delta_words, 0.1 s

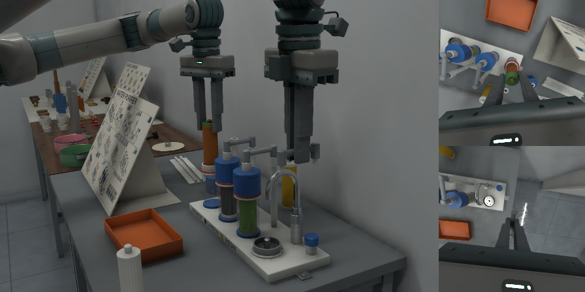R 118 214 696, 0 100 0, 44 0 -90, 10. L -34 245 1051, 0 100 0, -78 0 62, 36. Base. Camera 468, -1 27 96, 100 4 0

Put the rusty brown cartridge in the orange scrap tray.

R right 0 close 9 L left 5 up 46 near 3 cw 1 close 8 B500500500
